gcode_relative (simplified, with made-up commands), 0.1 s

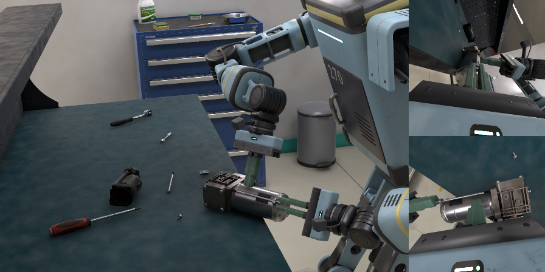R 373 83 86, 32 30 -90, 71 -70 2, 0. L 316 184 66, 71 -71 1, -35 -33 88, 7. Base. Camera 655 1385 697, -13 -93 -34, -99 15 -5

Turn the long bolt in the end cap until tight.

T2 G91 G1 X-0.7 Y-1.5 Z0.6 A8.9 B-8.5 C-0.7 S0.0
